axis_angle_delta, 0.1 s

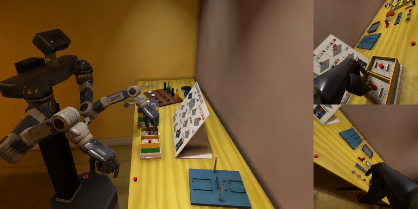R 546 -506 243, 3 -24 -97, 99 14 -1, 39, tips 15 9 124, 15 84 125, 6 43 74, -10 40 66, -22 39 60. L 603 -34 128, 7 -4 -100, -91 41 -8, 13, tips 15 -27 125, 15 -66 126, 7 -43 73, -9 -40 66, -22 -39 59. Base. Camera 847 -990 795, -19 87 -46, 98 20 -2

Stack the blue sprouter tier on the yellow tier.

right position: 0.0 0.0 0.0; gripper: 3.9; thumb: 0.0 -0.1 0.0; index: 0.0 -0.1 0.0; middle: 0.0 0.0 0.0; ring: 0.0 0.0 0.0; little: 0.0 0.0 0.0
left position: 0.0 0.1 0.5; rotation: -0.11 -0.99 0.06 0.1; gripper: 1.2; thumb: 0.0 0.0 0.0; index: 0.0 0.1 0.0; middle: 0.0 0.0 0.0; ring: 0.0 0.0 0.0; little: 0.0 0.0 0.0
base: 0.0 0.0 0.0
